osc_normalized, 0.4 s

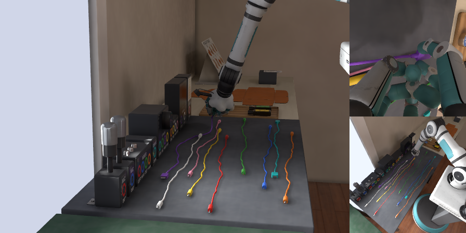R 608 -365 49, 28 -59 -76, -76 -61 20, 18, tips 0 13 126, 31 -4 150, 11 17 146, 15 -10 105, 22 8 81. Base. Camera 361 1780 519, 19 -96 -21, -98 -19 0

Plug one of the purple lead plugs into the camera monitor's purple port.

[-0.008, 0.083, 0.022, -0.013, -0.011, 0.428, 0.64, 0.000, 0.000, 0.000, 0.000, 0.000, 0.000, 0.000, 0.000, 0.000, 0.000, 0.000, 0.000, 0.000, 0.000, 0.000, 0.000, 0.000, 0.000]
